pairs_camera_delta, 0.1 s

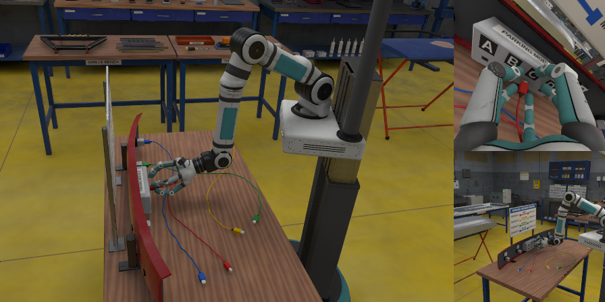R -256 109 1415, -94 35 -7, -16 -23 96, 46, tips 0 -30 147, 28 -9 147, 17 24 147, -20 27 147, -30 -9 147. Base. Camera 910, 7 -87 -50

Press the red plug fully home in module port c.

position x=+10 y=+2 z=+4 rotation rx=-0.2 ry=-0.5 rz=+0.8 grip=-9 thumb thumb_x=+0 thumb_y=+5 thumb_z=+0 index index_x=-4 index_y=+1 index_z=+0 middle middle_x=-2 middle_y=-4 middle_z=+0 ring ring_x=+4 ring_y=-5 ring_z=-1 little little_x=+6 little_y=+1 little_z=+0 | base forward=+0 left=+0 turn_left=+0.0
